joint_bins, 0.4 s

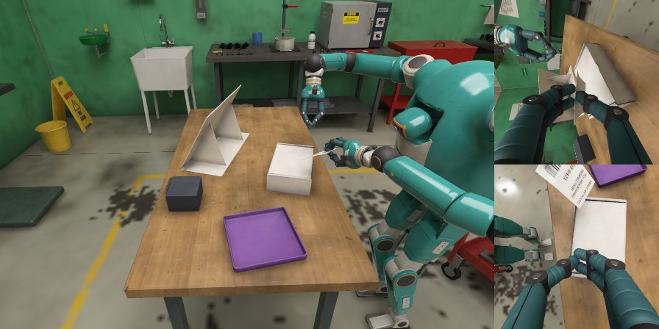R joints 65 72 -44 110 104 -76 56, 441 -184 1009, 5 46 -89, 99 -11 0, 0, tips 0 -5 145, 12 4 146, -12 4 146. L joints 49 64 -50 127 72 -25 0, 418 28 997, 34 -86 -38, -16 34 -92, 0, tips 0 7 146, 12 -9 147, -12 -9 146. Torso joints 482. Base. Camera 718 876 1495, -1 -84 -54, -100 2 -2

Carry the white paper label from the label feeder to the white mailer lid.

171 75 92 56 93 87 106 0 128 128 128 128 128 128 128 128 128 103 40 150 113 13 73 196 33 128 137 127 128 124 128 128 124 128 128 128 128 128
